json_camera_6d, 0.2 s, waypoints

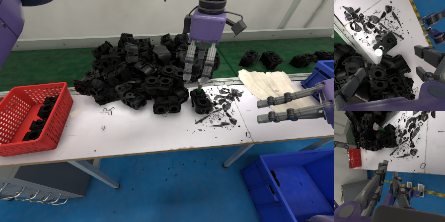R 282 9 374, -67 19 71, 65 61 46, 20. L 107 -145 458, -1 63 78, -27 75 -61, 128. Camera 461, 0 -63 -78
{"right": {"position": [0.282, 0.009, 0.374], "rotation": [0.348, -0.772, 0.532, 0.650, 0.607, 0.456], "gripper": 0.020}, "left": {"position": [0.107, -0.145, 0.458], "rotation": [0.962, 0.217, -0.167, -0.274, 0.746, -0.607], "gripper": 0.128}}

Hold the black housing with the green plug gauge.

{"right": {"position": [0.275, 0.023, 0.388], "rotation": [0.403, -0.744, 0.533, 0.552, 0.662, 0.506], "gripper": 0.020}, "left": {"position": [0.122, -0.137, 0.473], "rotation": [0.993, 0.092, -0.077, -0.120, 0.772, -0.625], "gripper": 0.128}}
